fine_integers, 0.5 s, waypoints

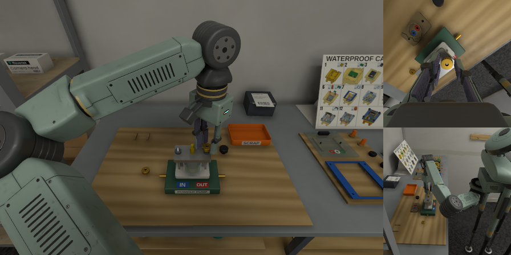R 586 -42 1022, 0 0 -100, -69 -72 0, 29. Base. Head 0 39. Camera 242 0 1356, 78 0 -63, 0 -100 0
58644,-4186,102157,29151,-11695,-56,2948,0,0,0,-8,6806

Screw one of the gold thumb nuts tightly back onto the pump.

58607,-4156,103039,30785,6448,-9,2951,-7,8,0,-11,6805
